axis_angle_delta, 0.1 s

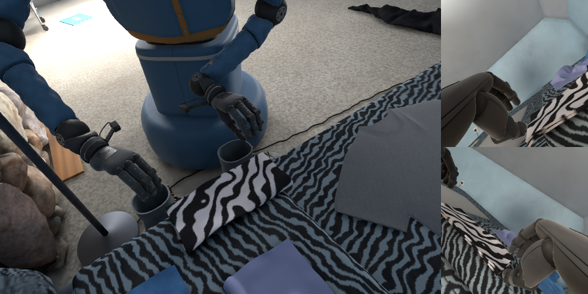R 618 81 358, 21 55 -81, 29 76 59, 31, tips 17 23 123, 26 70 125, 6 70 124, -15 70 121. L 427 272 363, 47 57 -67, -43 -52 -74, 30, tips 17 -23 124, 26 -70 125, 6 -70 124, -15 -71 121. Camera 923 374 826, -67 -24 -70, -22 97 -12

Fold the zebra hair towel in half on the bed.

right position: 0.0 0.0 0.0; gripper: 3.1; thumb: 0.0 -0.1 0.0; index: 0.0 0.0 0.0; middle: 0.0 0.0 0.0; ring: 0.0 0.0 0.0
left position: -0.1 0.7 0.8; rotation: -0.65 0.45 0.61 5.6; gripper: 4.9; thumb: 0.0 1.0 0.0; index: 0.1 -1.0 0.0; middle: 0.0 -1.0 0.0; ring: -0.1 -1.0 0.0
